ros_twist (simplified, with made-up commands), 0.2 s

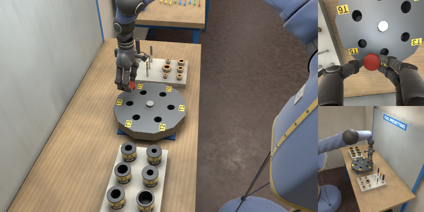R 763 -107 137, 2 0 -100, 0 100 0, 37, tips 0 -30 176, 15 30 178, -15 30 178. Base. Camera 360 629 805, 25 -67 -70, -94 -34 0

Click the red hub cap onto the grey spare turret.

twist: {linear: {x: -0.215, y: 0.060, z: 0.040}, angular: {x: 0.00, y: 0.00, z: 0.00}}
gripper: {position: 0.022}
thumb: {thumb_x: 0.000, thumb_y: 0.000, thumb_z: 0.000}
index: {index_x: 0.000, index_y: 0.000, index_z: 0.000}
middle: {middle_x: 0.000, middle_y: 0.000, middle_z: 0.000}
cmd_vel: {linear: {x: 0.000, y: 0.000}, angular: {z: 0.00}}
